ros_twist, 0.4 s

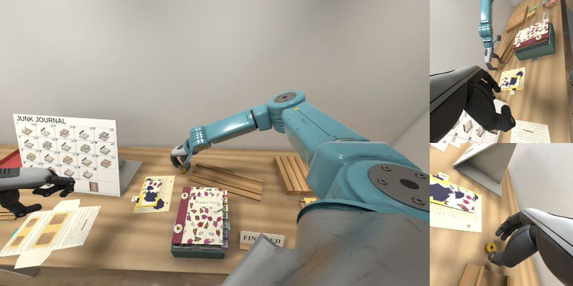R 567 -260 36, 0 0 -100, 97 26 0, 36, tips 15 21 124, 24 72 125, 6 72 125. L 548 102 202, 0 0 -100, -1 100 0, 20, tips 17 -22 106, 17 -71 108, 6 -43 74. Base. Head -43 40. Camera 136 -58 557, 56 -52 -64, -68 -73 0

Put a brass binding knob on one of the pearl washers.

right_twist: {linear: {x: 0.000, y: 0.001, z: -0.038}, angular: {x: 0.00, y: 0.00, z: 0.00}}
right_gripper: {position: 0.036}
right_thumb: {thumb_x: 0.000, thumb_y: 0.000, thumb_z: 0.000}
right_index: {index_x: 0.000, index_y: 0.000, index_z: 0.000}
right_middle: {middle_x: 0.000, middle_y: 0.000, middle_z: 0.000}
left_twist: {linear: {x: 0.000, y: 0.000, z: 0.000}, angular: {x: 0.00, y: 0.00, z: 0.00}}
left_gripper: {position: 0.020}
left_thumb: {thumb_x: 0.000, thumb_y: 0.000, thumb_z: 0.000}
left_index: {index_x: 0.000, index_y: 0.000, index_z: 0.000}
left_middle: {middle_x: 0.000, middle_y: 0.000, middle_z: 0.000}
cmd_vel: {linear: {x: 0.000, y: 0.000}, angular: {z: 0.000}}
head: {pan: 0.00, tilt: 0.00}
